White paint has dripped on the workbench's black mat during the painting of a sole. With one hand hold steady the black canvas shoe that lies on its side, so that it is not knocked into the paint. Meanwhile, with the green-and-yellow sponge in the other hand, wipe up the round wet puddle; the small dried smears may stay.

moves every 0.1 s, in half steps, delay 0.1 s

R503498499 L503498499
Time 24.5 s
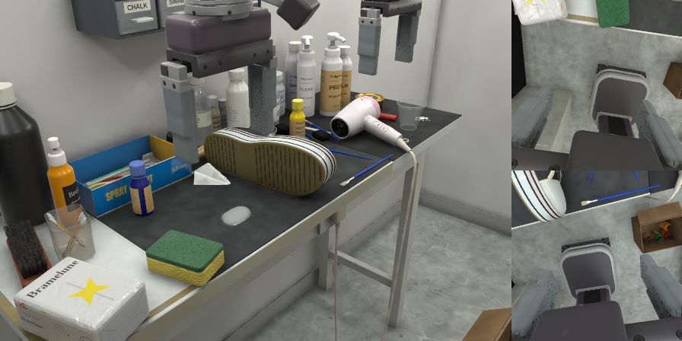C527 R552550441500600500573500569094e588441412 L493551368501600499572500569094e522434344

R490508498501498503500 L496514509505496504500
R468526498504496506500 L487540525508488512500
R451542497508494508500 L481562535512484518500
R443548496509492510500 L478572543516482520500
R441552495511492511500 L475574544517480522500
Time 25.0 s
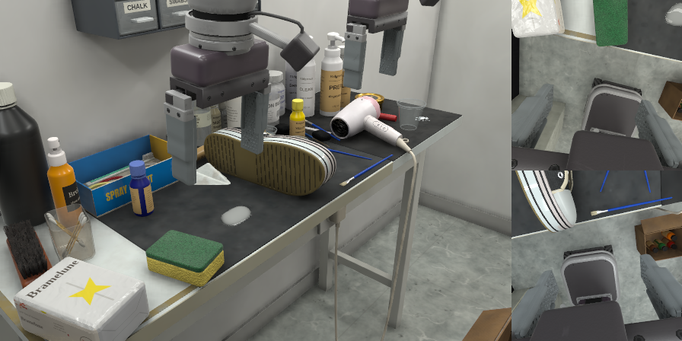C527 R544557441496600504570500571094e585446412 L489561374491599505566502575094e520440348

R443554496511492511500 L476574542517480522500
R447554497510492513500 L478574543517480520500
R452550500510492513500 L477570538516480520500
R459546500509492510500 L478564532514482519500
R465544501509494510500 L479556528514484519500
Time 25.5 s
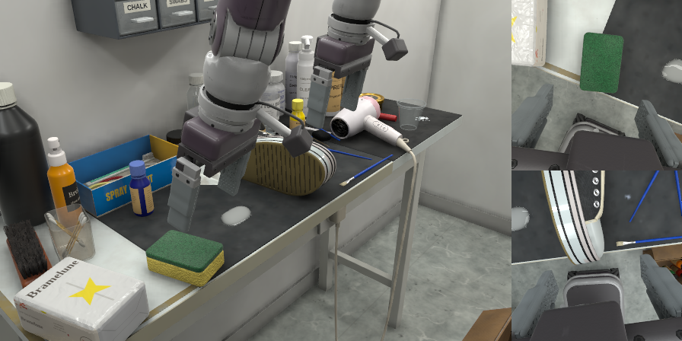C527 R530571441487598511565500576094e577460410 L482581385472595515551501586094e523464351

R476532501506496507500 L486538518510490513500
L497514507506496507500
R501500498
hold
L501498498
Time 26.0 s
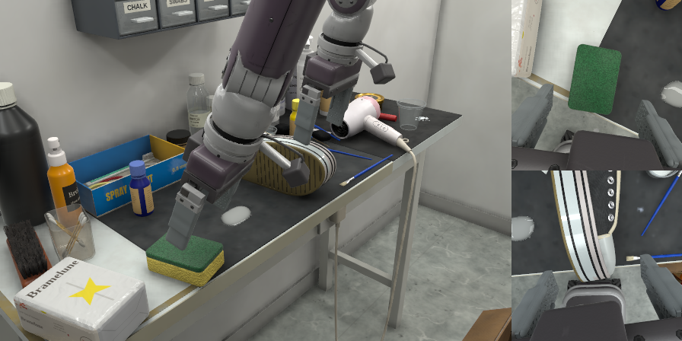C527 R526577441483598514563500578094e574467409 L480588388464591518545500589094e530479347

hold
hold
R502496501 L503498499
hold
hold
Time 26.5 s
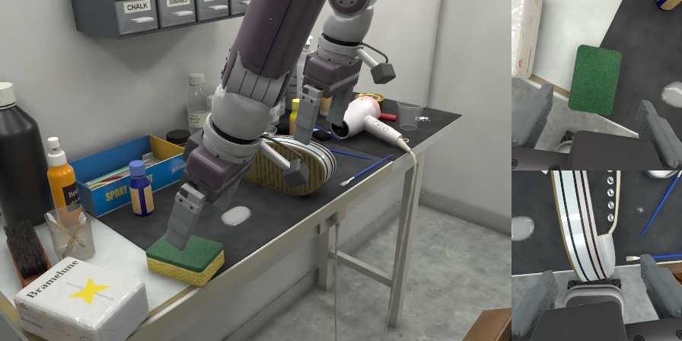C527 R525576441483598514563500578094e574467409 L480588388464591518545500589094e529479347

hold
R503502499 L500500500
R496522500 L493516501
R490546502 L486532503
R487560505 L482540506
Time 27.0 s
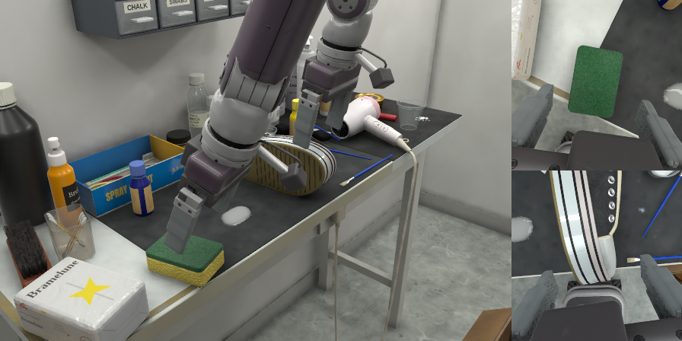C527 R525580441483598514563500578094e574469410 L478591389464591518545500589094e529481348

R487562505 L482542507
R489556506 L484538506
R493548506 L487532505
R496540505 L490526504
R496532505501500503500 L492522503
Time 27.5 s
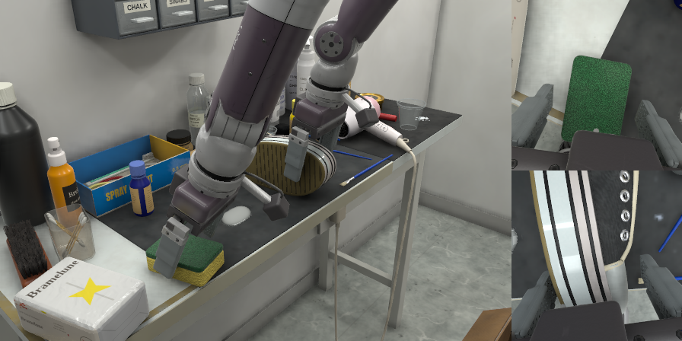C527 R521595443483598514563500578094e573487410 L474601391464592518545500589094e525492350

R499518502
L500502500
hold
hold
hold
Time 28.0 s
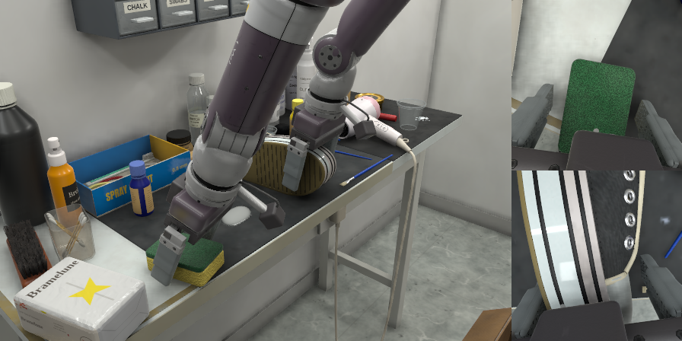C527 R521599443482597514563500578094e573493410 L473604391464591518545500589094e524496351

hold
L504496500
L504494500
hold
hold
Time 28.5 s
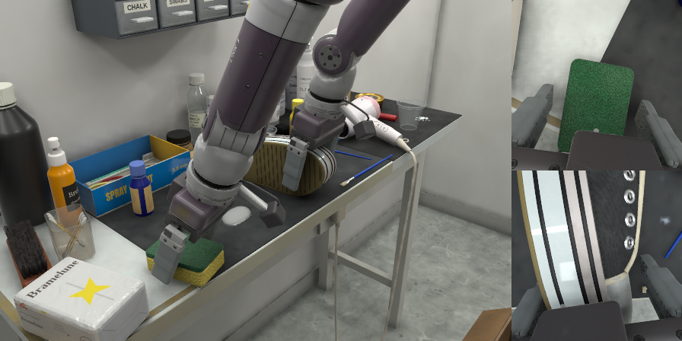C527 R521599443482597514563500578094e573493410 L473603391464591519545500589094e524495351

hold
R500498500500500500462 L503498499500500500460
L503498499500500500460
R503498499 L503498499500500500460
L503496499499500502484
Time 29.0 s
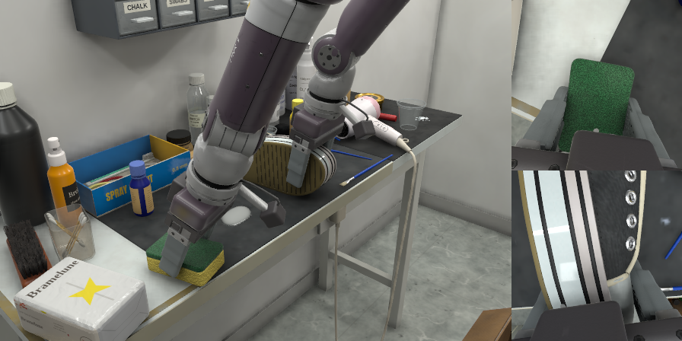C527 R521599443483597514563500578065e573493410 L473603391464591518545500589056e524495351

L503498499
hold
hold
hold
hold
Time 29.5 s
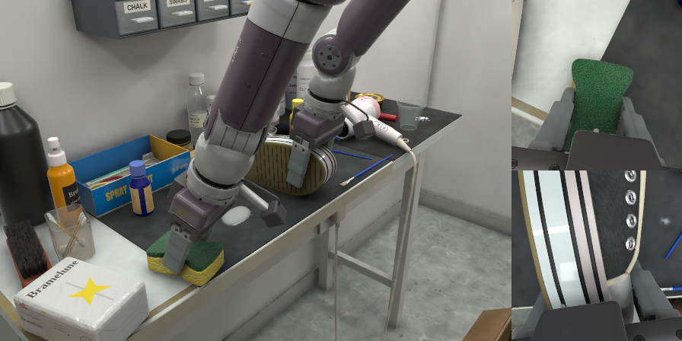C527 R521599443483597514563500578065e573493410 L473603391463591518545500589048e524495351

L508480512500510500500
L517462527500522500500
L523462542500530500500
L529474549500534500500
L531486554500536500500
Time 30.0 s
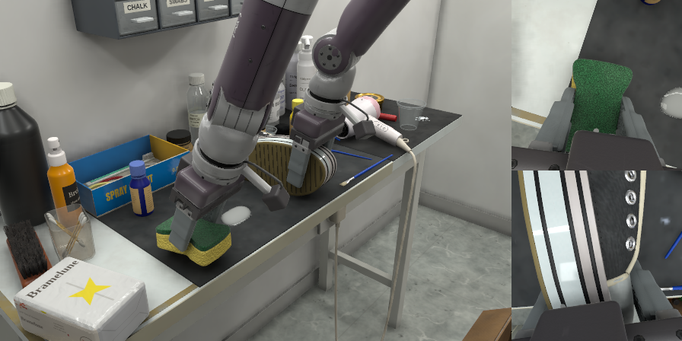C527 R521599443483597514563500578065e573493410 L476598398467591524560500580048e524489353

L533494555500536500500
L534500553500534500500
L531500550500532500500
L527506544501530498500
L523510533503524499500
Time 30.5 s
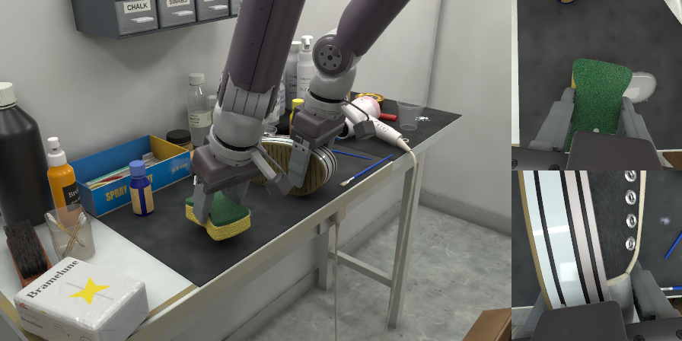C527 R521599443482597514563500578065e573493410 L484597412476592532582501558048e520484365

L521512528503522499500
L515516526500520500500
L514526519498518499500
L508522512499514497500e505540493
L505510504e506524492
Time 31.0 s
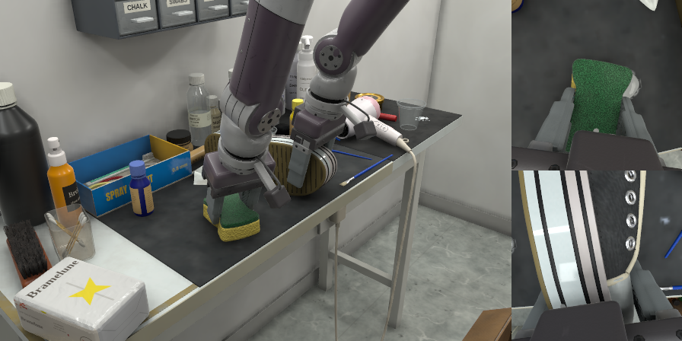C527 R521599443482597514563500578065e573492410 L488604419483591538591500541048e520492369

Le506514492
hold
hold
hold
L493500512
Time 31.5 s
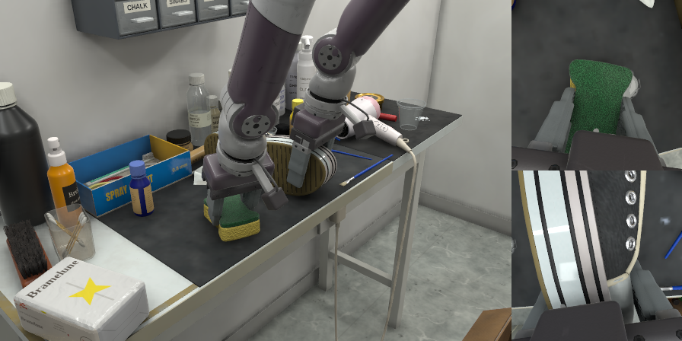C527 R521599443483597514563500578065e573493410 L488604419484591537592500540048e521493368

L484498523
L485498531
L494498534
L508498534501500503500
L518498529
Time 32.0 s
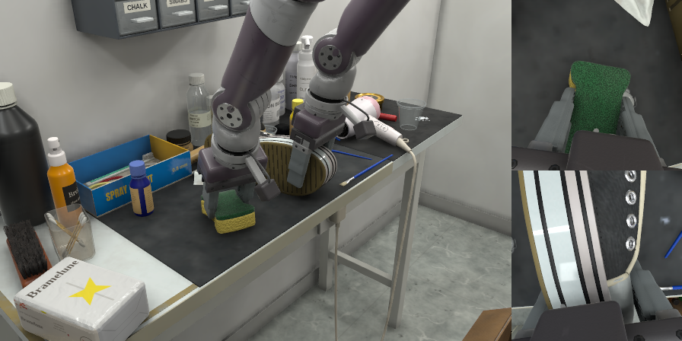C527 R521599443483597514563500578065e573493410 L487604427484592537592500540048e523498369

L527500518
L533500505
L534500492
L530498480
L519500469
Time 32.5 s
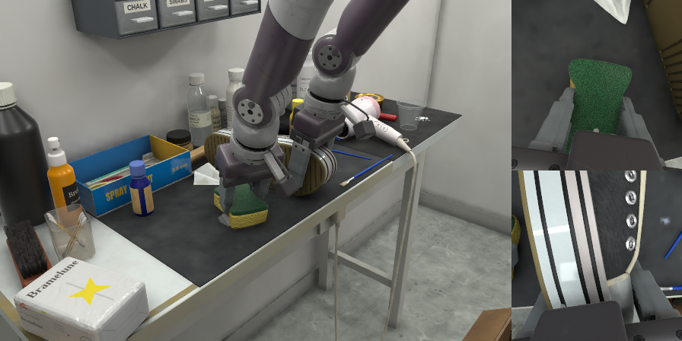C527 R521599443483597514563500578065e573493410 L493604428483591537592501540048e526496371

L507500462
L496500459
L486500461
L478500475
L469500491
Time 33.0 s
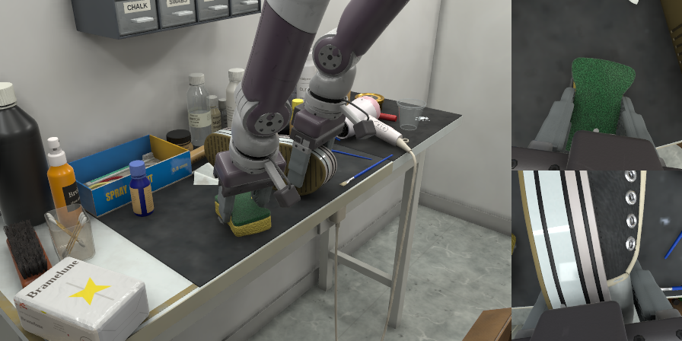C527 R521599443482597514563500578065e573493410 L492604420484591538592500540048e524493368

L470500505
L473500517
L483498525
L491498531
L504498532
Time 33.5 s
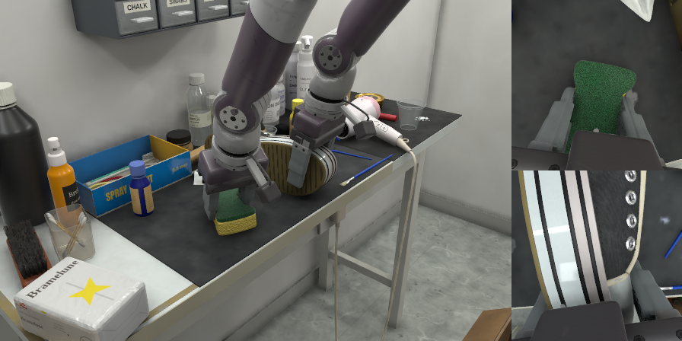C527 R521599443483597514563500578065e573493410 L487604424484592537592500540048e522496368

L516498529
L527498518
L533500505
L534500491
L529500477
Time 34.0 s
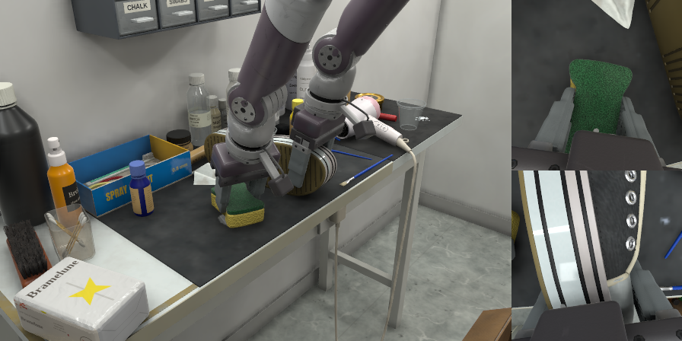C527 R521599443483597514563500578065e573493410 L492604428483591537592500540048e525497370

L519500469
L510500461
L496500459e489494480
L485500463e483496484
L475500477
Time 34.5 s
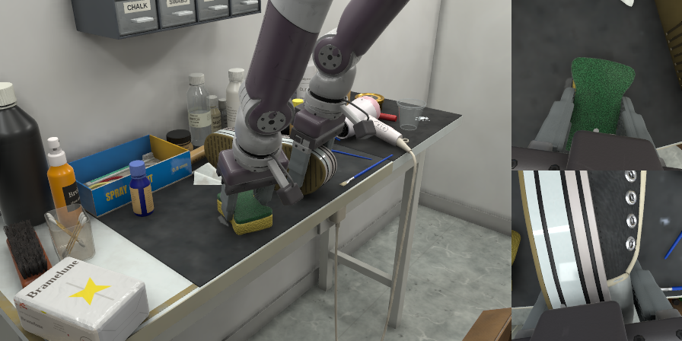C527 R521599443482597514563500578065e573493410 L493604422483591538592500540048e525493369

L473500487
L482500492
hold
hold
hold
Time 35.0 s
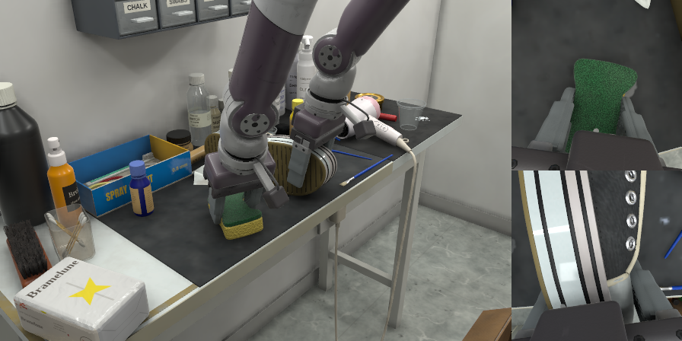C527 R521599443483597514563500578065e573493410 L489604420484591537592500540048e521493368

L490480483500494500500
L483460469500486500500
L472460447499480502500
L466470427499476502500
L461484418500474500500
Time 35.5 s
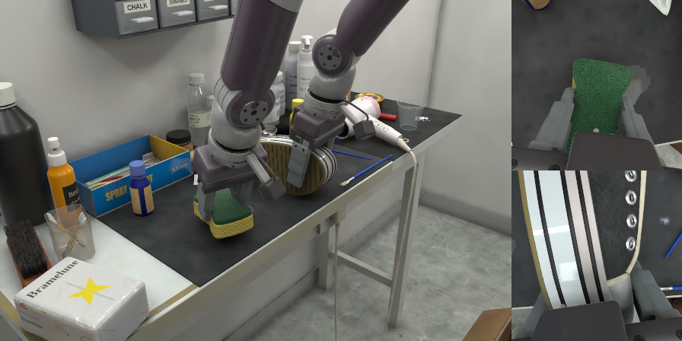C527 R521599443483597514563500578065e573493410 L484598412480591535587500550048e520486365

L461498423500474500500
L467512434499478502500
L475520446499480502500
L483526463500486500500
L490528476500490500500
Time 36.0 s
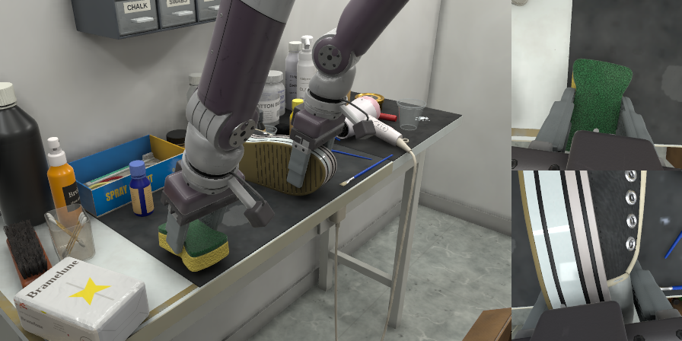C527 R521599443483597514563500578065e573493410 L475600395473591531575500566048e518487353

L496518488
hold
hold
hold
R501498498500500500529 L503500497499500502540
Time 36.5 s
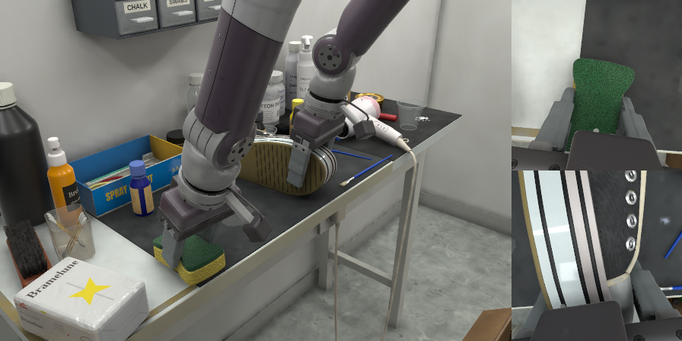C527 R521599443483597514563500578065e573493410 L474603393472591530573500569048e517491352

L503498497499500502540
R503498499 L503498499500500500540
hold
hold
hold
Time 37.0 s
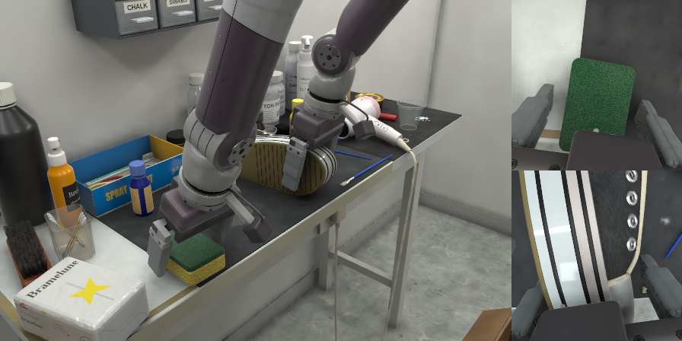C527 R521599443483598514563500578094e573493410 L474604393472591530573500569094e517491351

hold
hold
R509458493 L503462497
R515418489 L504426495
R520396484 L514408487
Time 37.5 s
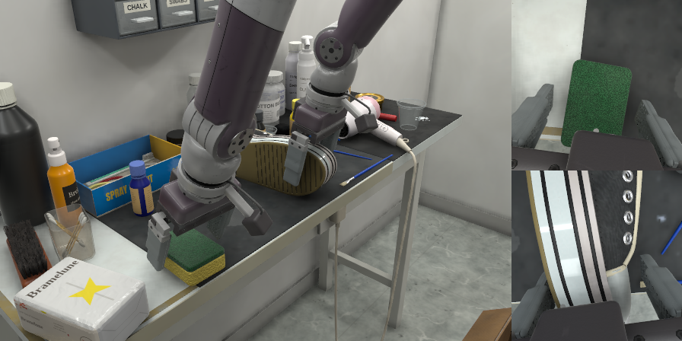C527 R521593443482597514563500578094e573489410 L474598393472591530573500569094e517488351

R522396483 L526412474
R520400484 L534424465
R516414487 L536438465
R512448492 L525466478498500499500
L510488491
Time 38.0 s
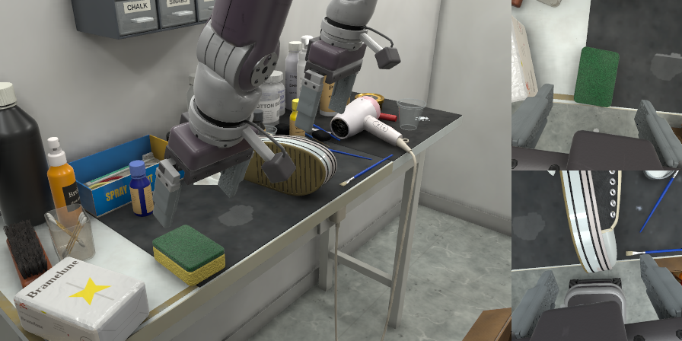C527 R526569439482597514563500578094e576462408 L480579386472591530573500569094e524468345

hold
hold
hold
hold
R503496497 L504498495
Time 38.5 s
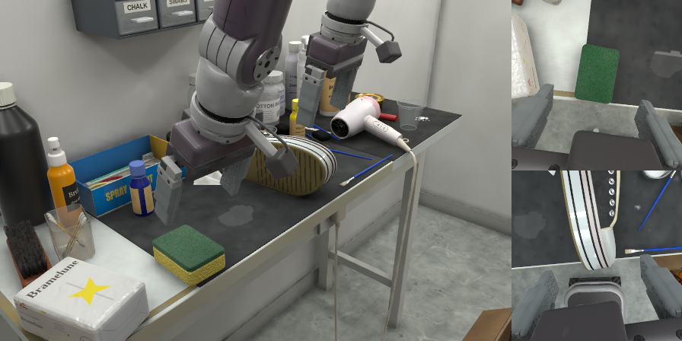C527 R526569439483598514563500578094e576460407 L481578386472591529573500569094e524466345

R503496497 L504498495
hold
hold
hold
hold
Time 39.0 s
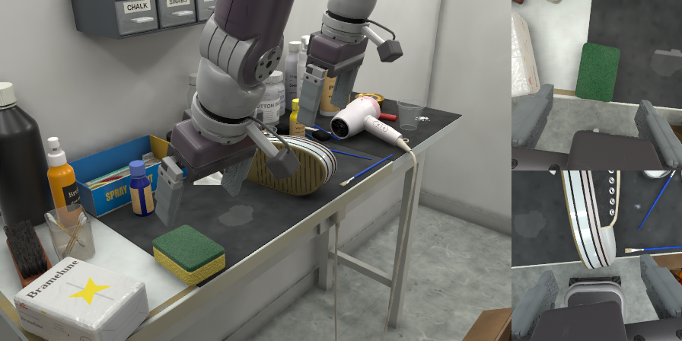C527 R526568439483598514563500578094e577460407 L481578385472591529573500569094e524466344

hold
hold
hold
hold
hold
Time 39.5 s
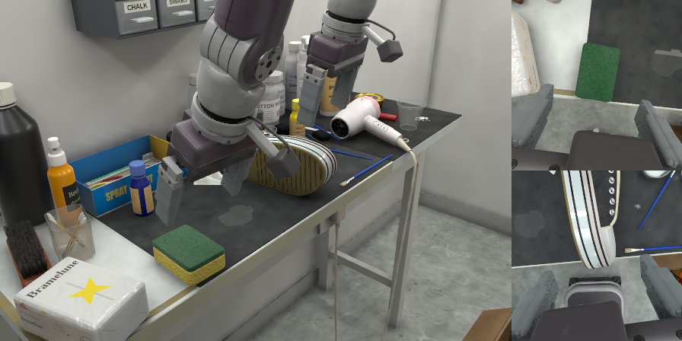C527 R526568439483598514563500578094e577460407 L481578385472591529573500569094e524466344

hold
hold
hold
hold
hold
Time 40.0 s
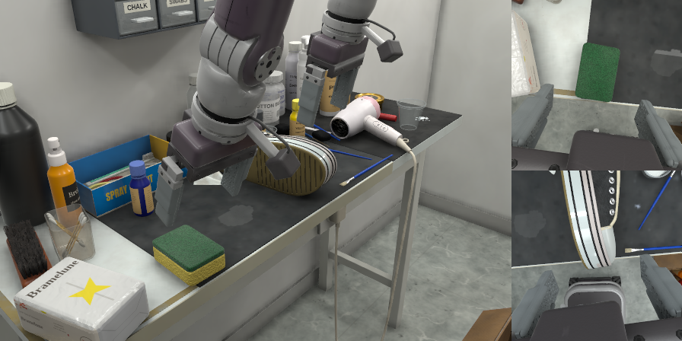C527 R526568439483598514563500578094e577460407 L481578385472591529573500569094e524466344

hold
hold
hold
hold
hold
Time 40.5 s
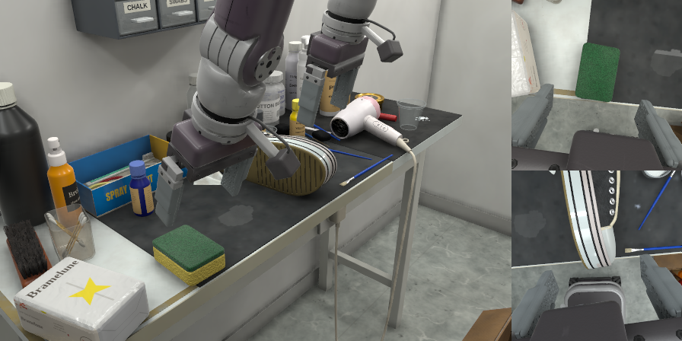C527 R526568439483598514563500578094e577460407 L481578385472591529573500569094e524466344

done
